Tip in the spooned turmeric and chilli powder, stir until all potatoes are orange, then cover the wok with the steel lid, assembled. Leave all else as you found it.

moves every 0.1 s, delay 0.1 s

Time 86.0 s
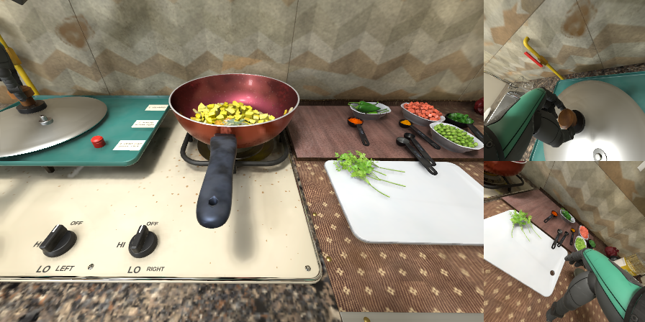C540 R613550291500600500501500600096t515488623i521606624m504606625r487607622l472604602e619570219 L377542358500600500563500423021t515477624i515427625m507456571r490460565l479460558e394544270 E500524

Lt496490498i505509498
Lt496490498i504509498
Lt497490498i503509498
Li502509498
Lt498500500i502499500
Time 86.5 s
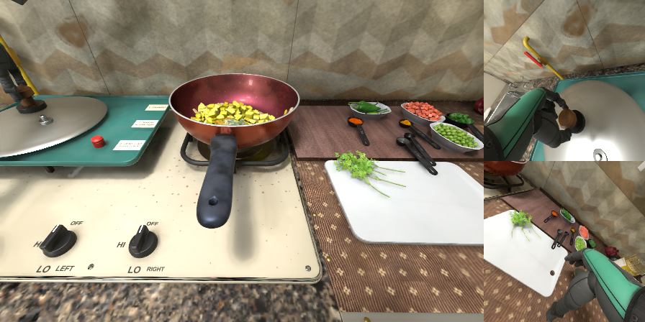C540 R613550291500600500501500600096t515488623i521606624m504606625r487607622l472604602e619570219 L377543358500600500564500423019t508476624i522428625m507456571r490460565l479460558e394544270 E500524

Lt498503500i502496500
Lt499504500
Lt502504500i499497500
L500500500t506503500i494497500
Lt509502500i491498500
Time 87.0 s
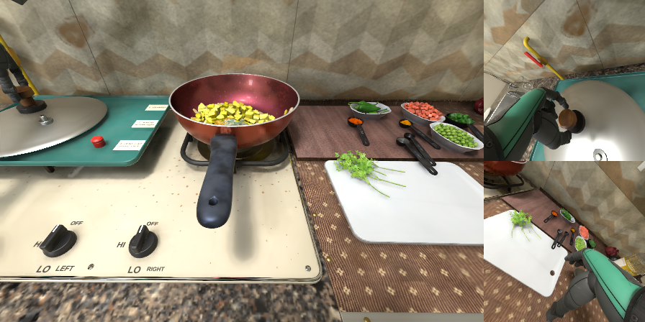C540 R613550291500600500501500600096t515488623i521606624m504606625r487607622l472604602e619570219 L377543358500600500563500423026t508481624i523424625m507456571r490460565l479460558e394544270 E500524

Lt509501500i492499500
Lt505497500i495503500
Lt502492500i499508500
Lt500488499i501511499
Lt498490499i502510499
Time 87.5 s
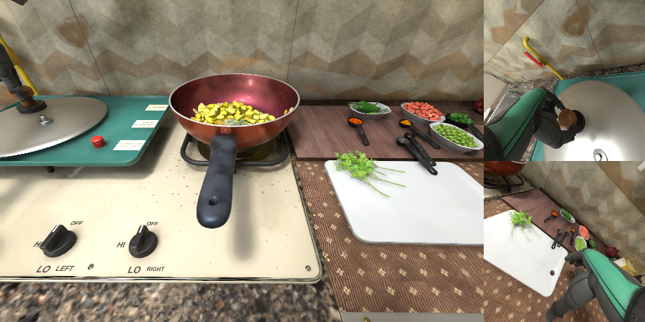C540 R613550291500600500501500600096t515488623i521606624m504606625r487607622l472604602e619570219 L377543358500600500563500423022t517478624i514426625m507456571r490460565l479460558e394544270 E500524

hold
hold
Lt498491498
hold
Lt498491498i502508498
hold
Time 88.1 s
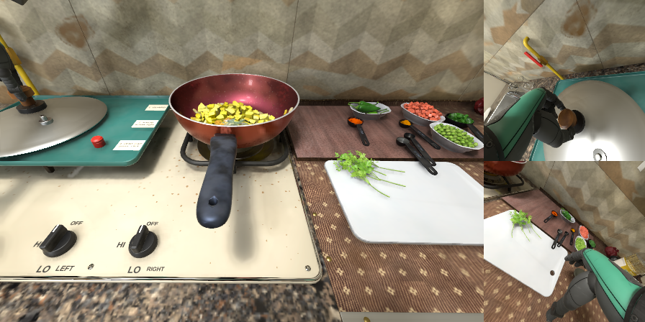C540 R613550291500600500501500600096t515488623i521606624m504606625r487607622l472604602e619570219 L377543358500600500564500423021t516477624i515427625m507456571r490460565l479460558e394544270 E500524

Lt498491498
hold
Lt500491499i501508499
Lt500496499i501504499
Lt500502500i501498500
Lt499504500i500495500
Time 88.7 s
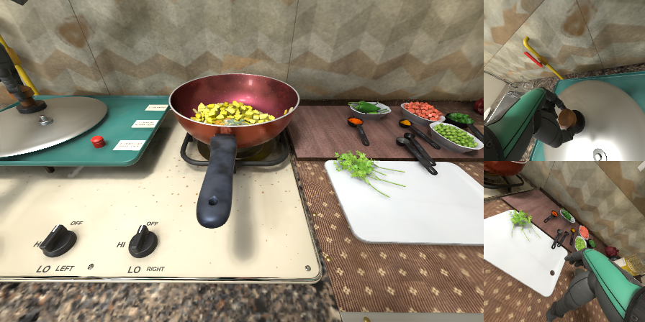C540 R613550291500600500501500600096t515488623i521606624m504606625r487607622l472604602e619570219 L377543358500600500564500423022t515478624i516427625m507456571r490460565l479460558e394544270 E500524

hold
Lt500502500
Lt501501500
Li499500500
Lt500501500i500501500
Li499501500m500500502r500500501
Lt500502500m500501503l500501501
Lt500499500r500500501
Lt501495500i500504500
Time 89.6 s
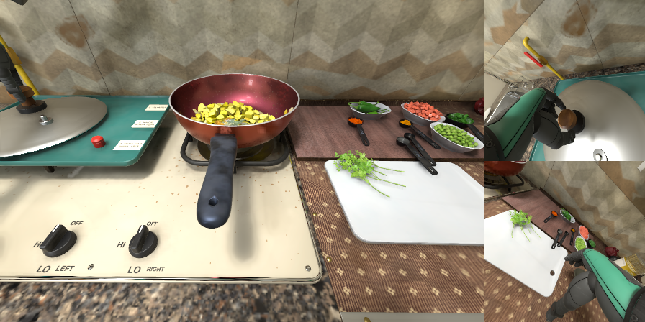C540 R613550291500600500501500600096t515488623i521606624m504606625r487607622l472604602e619570219 L377543358500600500563500423028t514482624i515423625m507456573r490460565l479461559e394544270 E500524

hold
Lt500496500i500504500
Lt500501500i500501500
Lt500497500i500503500m500500499
Lt501495499i501504500m500500497r500500497l501499498
Lt500495499
Li500504499m500500497r500500497l501500497
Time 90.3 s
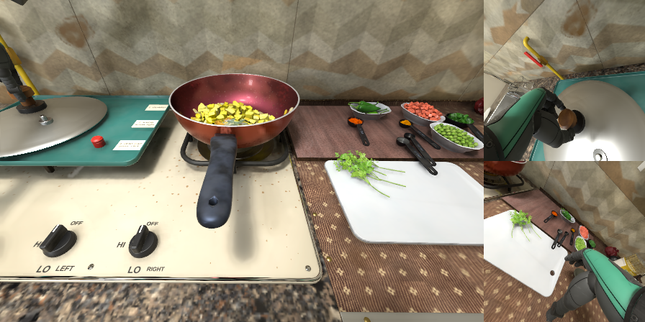C540 R613550291500600500501500600096t515488623i521606624m504606625r487607622l472604602e619570219 L377543358500600500563500423022t515478624i515427625m507457573r490460565l479461559e394544270 E500524

Lm500500497r500499498l500500498
Lr500499498
Ll500499499
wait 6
Lt501495500i501505500m500499499r500500499l500500499
hold
hold
Lt500495499m500500499
hold
Lt501491499i501508499m500500501
Lt500499500i500501500m500500502r500500501l500500501
Lt500505500i500495500m500500503r500500502l500500502
Lm500500503r500500503l500500503
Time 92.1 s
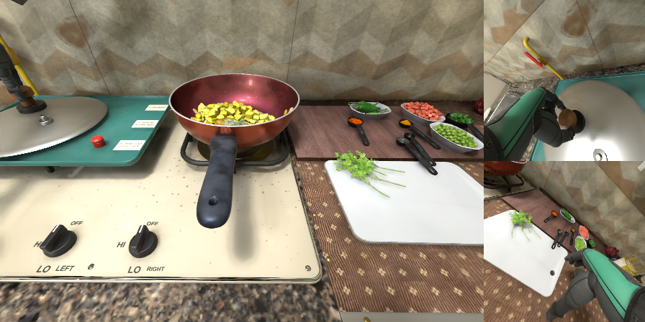C540 R613550291500600500501500600096t515488623i521606624m504606625r487607622l472604602e619570219 L377543358500600500563500423022t515478625i515426626m507456569r490459561l478460555e394544270 E500524

Lt501504500i499497500m500500503r500500503
Lt502501500i498499500
Lt502500500m500500502r500500502l501500501
Lt502498500i500502500
Lt501494500i501506500l500500501
Lt500490499i501510499m500499501r500500501
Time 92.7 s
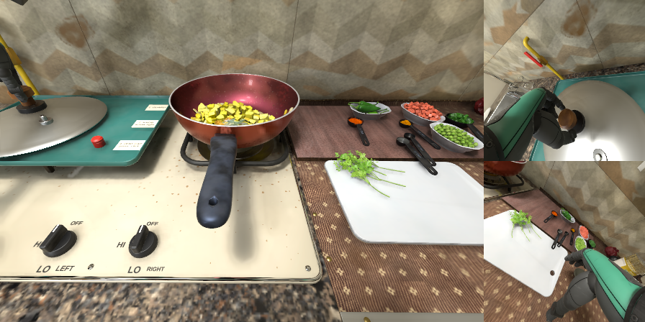C540 R613550291500600500501500600096t515488623i521606624m504606625r487607622l472604602e619570219 L377543358500600500563500423027t517481625i514423626m507456573r491459565l479460558e394544270 E500524

Lt500489499i501511499l500500501
Lt497491499r500500501
Lt496491499i503509499m500500501
Lt495491498i505509498
Lt493490498i506510498r500500501l500500501
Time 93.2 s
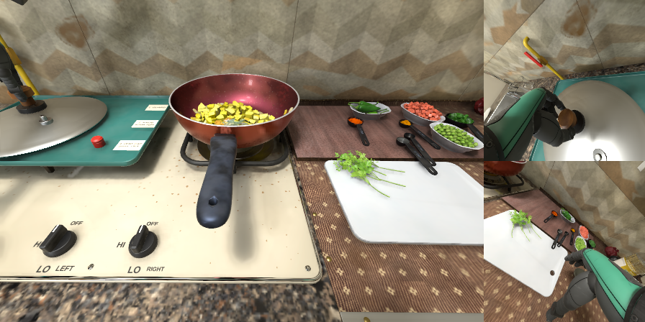C540 R613550291500600500501500600096t515488623i521606624m504606625r487607622l472604602e619570219 L377543359500600500563500423021t515478625i516427626m507455574r491459566l479460559e394544270 E500524

Lt492489499i507511498
Lt493487499i507511498
Lt494486499i506512498
Lt496486499i504512498
Lt498487499i501512498
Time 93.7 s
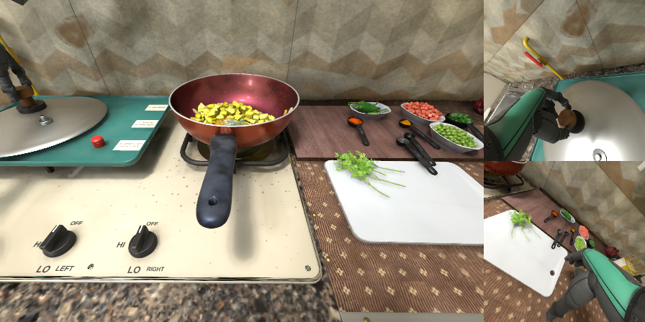C540 R613550291500600500501500600096t515488623i521606624m504606625r487607622l472604602e619570219 L377543358500600500564500423013t500472625i531433625m507456575r491459567l479460560e394544270 E500524

Lt495499500i503501500
Lt495502499i504498500
Lt497503500i502496500
Lt504507500i496493500
Lt513509500i487491500m500500501
